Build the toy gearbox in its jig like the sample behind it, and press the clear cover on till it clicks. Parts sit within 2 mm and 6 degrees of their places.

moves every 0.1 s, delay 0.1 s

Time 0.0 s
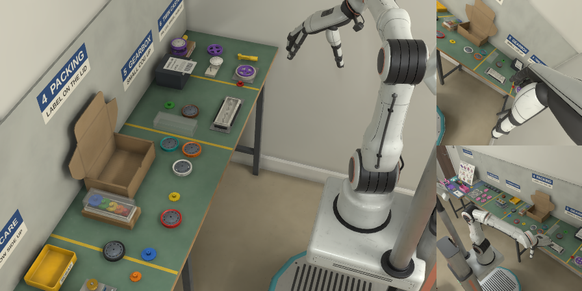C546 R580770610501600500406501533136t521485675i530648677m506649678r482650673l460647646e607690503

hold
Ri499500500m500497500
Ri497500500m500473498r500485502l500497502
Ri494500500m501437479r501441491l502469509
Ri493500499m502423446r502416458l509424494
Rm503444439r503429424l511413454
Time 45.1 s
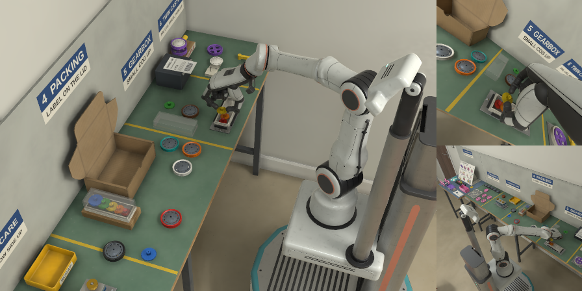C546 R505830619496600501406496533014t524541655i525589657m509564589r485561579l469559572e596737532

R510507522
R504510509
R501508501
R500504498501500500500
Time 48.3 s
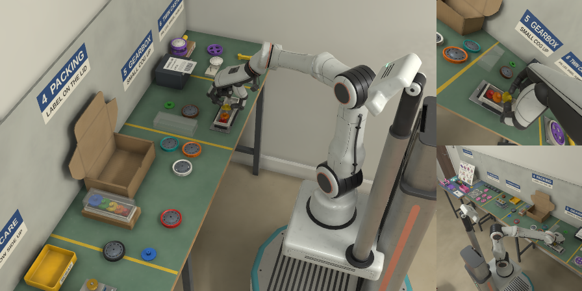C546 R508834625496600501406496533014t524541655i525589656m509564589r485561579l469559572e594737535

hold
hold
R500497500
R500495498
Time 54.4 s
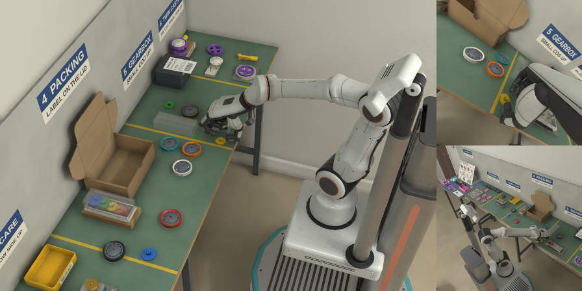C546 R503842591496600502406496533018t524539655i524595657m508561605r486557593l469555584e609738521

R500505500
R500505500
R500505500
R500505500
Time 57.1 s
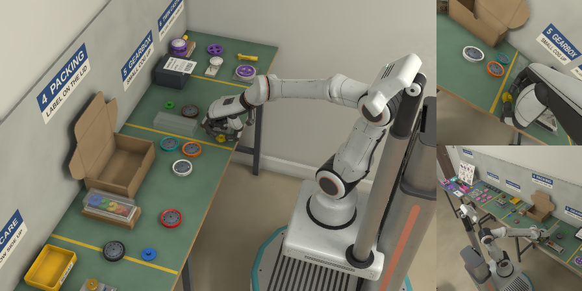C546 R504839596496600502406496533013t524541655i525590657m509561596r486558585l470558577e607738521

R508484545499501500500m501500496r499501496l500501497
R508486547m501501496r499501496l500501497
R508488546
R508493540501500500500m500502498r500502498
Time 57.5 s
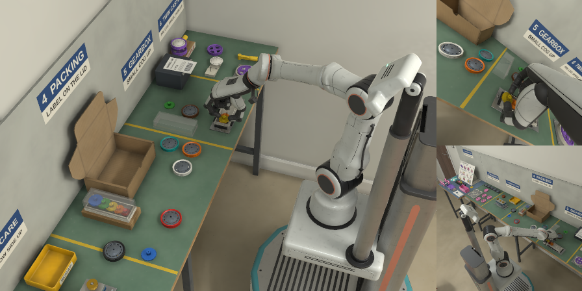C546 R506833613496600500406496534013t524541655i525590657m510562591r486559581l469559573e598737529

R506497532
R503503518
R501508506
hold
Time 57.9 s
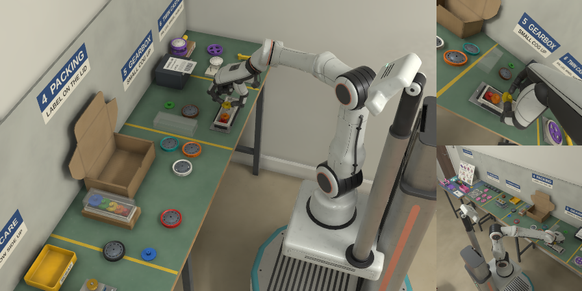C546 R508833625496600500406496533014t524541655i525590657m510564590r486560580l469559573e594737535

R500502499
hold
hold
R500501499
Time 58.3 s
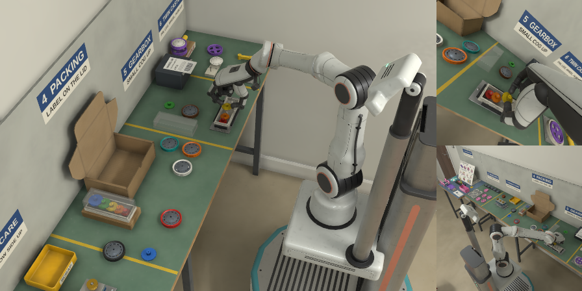C546 R508834625496600501406496534014t524541655i525590657m510564590r486560580l469559573e594737535

R500502499
R500503499
R501503499
R501503500
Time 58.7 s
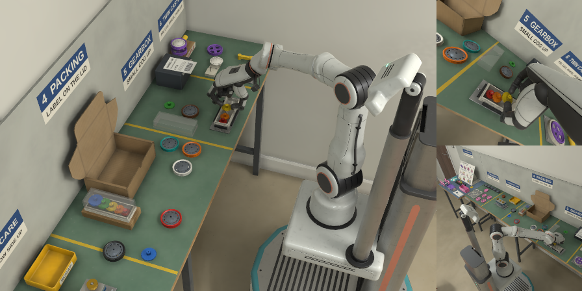C546 R508836624496600501406496534014t524541655i525590657m510564590r486560580l469559573e594737535

R500502500
R500503500
R500504500
R500505500
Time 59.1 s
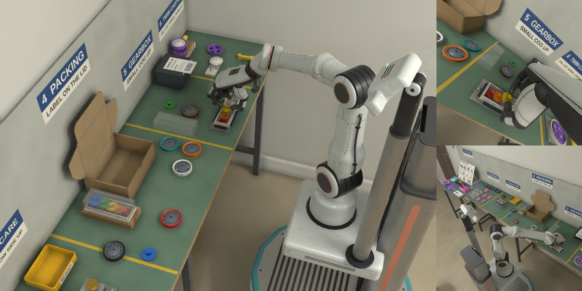C546 R508837625496600501406496534014t524541655i525589657m510564590r486560580l469559573e594737536

R500505499
R500504499
R501504500
R501503500
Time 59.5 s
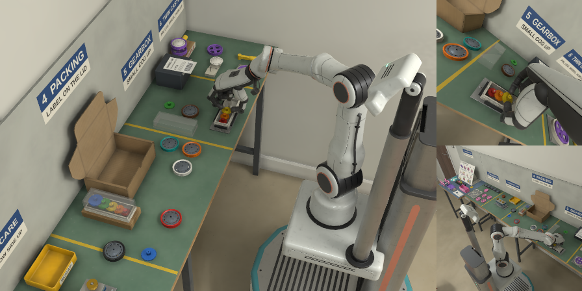C546 R508839625496600501406496534014t524541655i525590657m510564590r486560580l469559573e593737536

hold
R500500500
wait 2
Rt501505498i501494497
Rt501500500i500499500
Rt500499500i500501500
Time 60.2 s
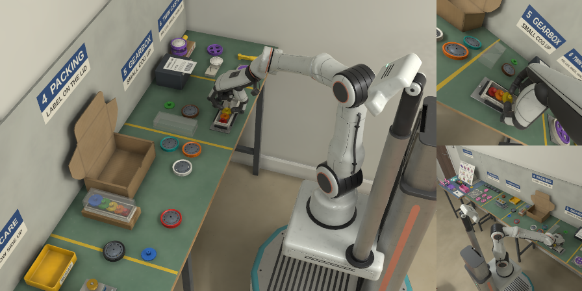C546 R508840625496600501406496534014t525541655i525590657m510564590r486560580l469559573e593737537

Rt500498500i500502500
Rt500497500i500503500
Rt499496500i499504500
Rt499496500
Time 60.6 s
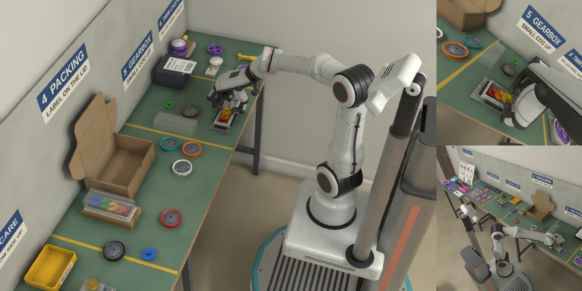C546 R508840625496600501406496534018t524539654i525592657m510564590r486560580l469559573e593737537

Ri500502500
hold
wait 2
R500499500
R500493499
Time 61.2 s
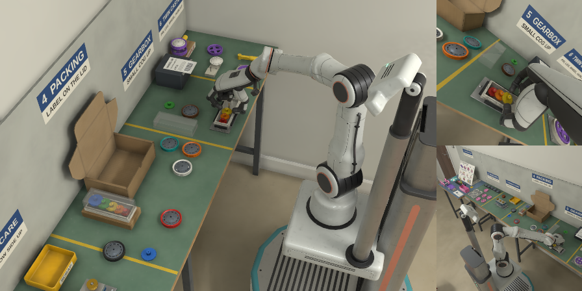C546 R508840625496600501406496534022t524536654i525594657m510564590r486560580l469559573e593737537

R500484499t500501501i499501500m500499503r501499502l500499502
R495479502500497500500t500503500m500499508r500499505l500497504
R484483505500492500500i500500499m500498510r500499505l500497508
R471489508500488500500t500497499i500504499m499499510r500498509l500499505
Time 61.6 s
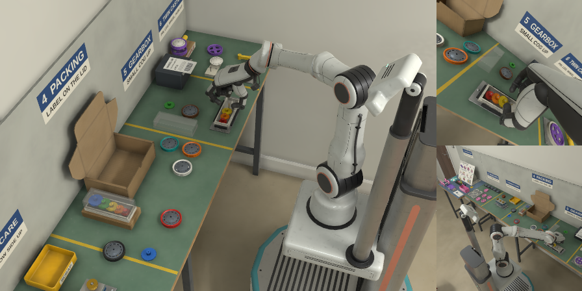C546 R505833626495600501404495528019t524538655i524595657m510562597r486559584l469556577e593737537

R462494510500486500500t500496500m499500507r500498507l501500503
R455498512500486500500m499500505r500499507l501500502
R450502514500487501500r499500503l501500502
R447504514500487501500r499500502l500500502
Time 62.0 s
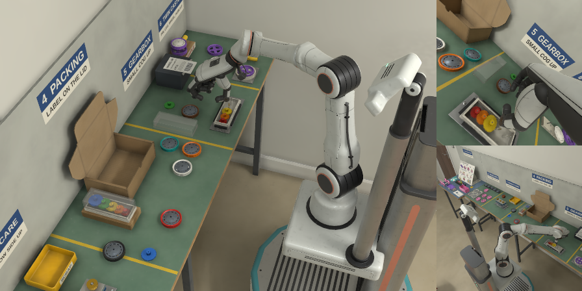C546 R486832631497600500400497508025t524534655i524599656m508561605r486557592l469556581e581740553

R447507515500487501500r500500501l500500503
R450508514500487502500r500500501
R452510513500487502500
R460510511500487502500l501499501
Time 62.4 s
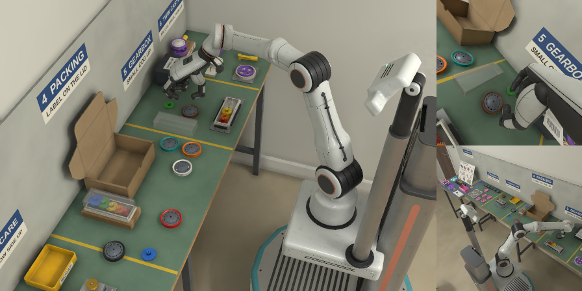C546 R464835637497600499401497488025t524534655i524599656m508561605r486557594l469556584e564751570

R467510508500487502500
R479509506501490502500
R491509502
R498506500
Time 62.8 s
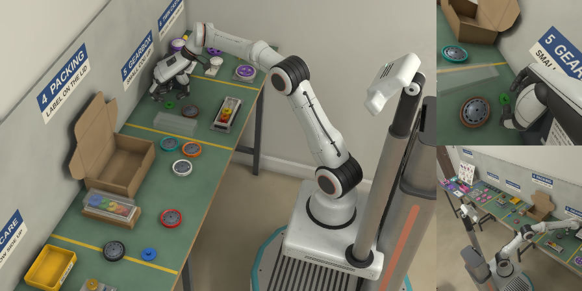C546 R454840640497600498404496473025t524534655i524599656m508561605r486557594l470555585e555761578

R501502500
hold
hold
hold
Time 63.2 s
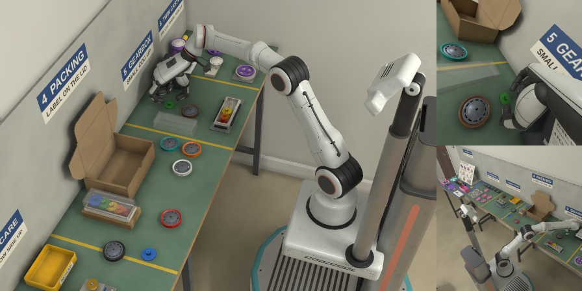C546 R454841640496600499404496474025t524534655i524599656m508561605r486557594l470555585e555761578

hold
hold
hold
R501498499
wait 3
R500500499t500501500i500499500
R499502498
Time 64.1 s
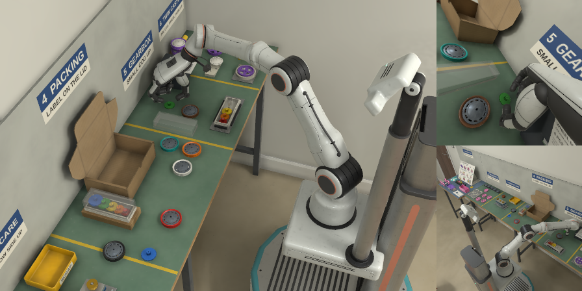C546 R454841640496600499404496474025t524534655i524599656m508561605r486557594l470555585e555761578

R498504498
R499504499
R500504500
R500504499
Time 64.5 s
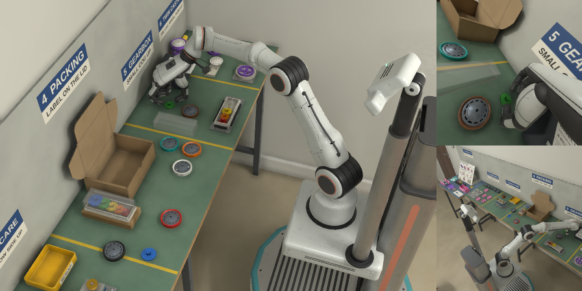C546 R453843639496600499404496474023t524535655i524598656m508561605r486557594l470555585e554761578

R500505499
R501504499
R501504500
R501504500
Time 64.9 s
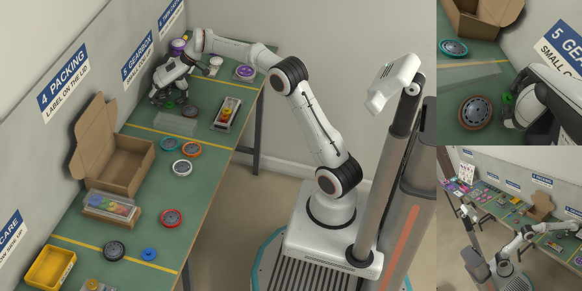C546 R453845639496600499404496474023t524535655i524598656m508561605r486557594l470555585e554762579

R500505499
R501499499
hold
hold
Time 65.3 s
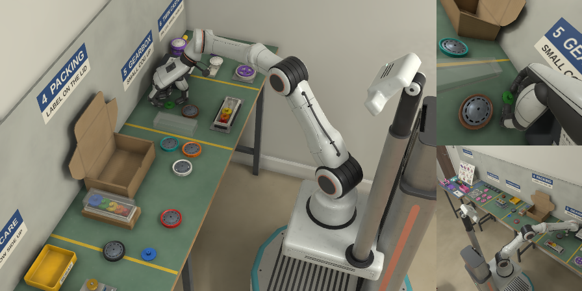C546 R453845639496600499404496474023t524535654i524598656m508561605r486557594l470555585e554762579

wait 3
R500498499t501503500i500497500
Rt501505500i500495500
hold
Rt500503500i500495500
Rt500502500i501495500
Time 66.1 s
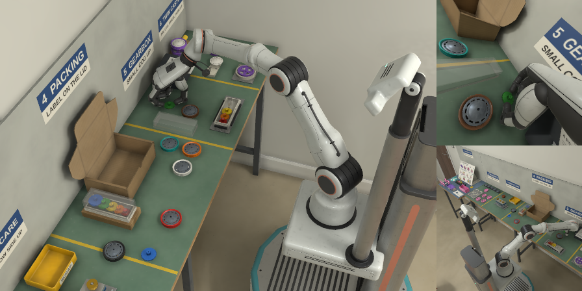C546 R453845639496600499404496474017t524540654i524594657m508561605r486557594l470555585e554762579

Ri501495500m500501501
Rt500500499i501498498m500501500
Rt500504498i501495497m500501497r500501496l500501497
R501498500t500509496i501491495m501500495r500500496l501501496
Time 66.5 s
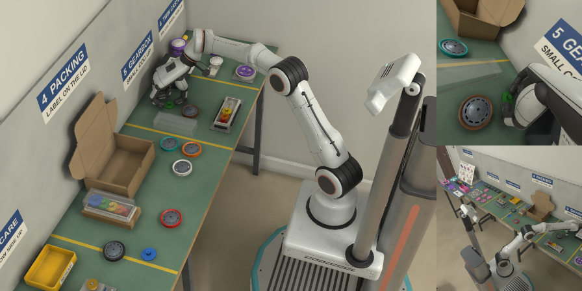C546 R453845639496600499404496474017t524539655i525592656m508562604r486557593l470555584e554761579

R501493500r500500496
R503487499t501511496i501489496m500500496r500500496l501501496
R513484497500505500500m500500496r500500496
R526484495500511500500m500500496r500501496l501501497
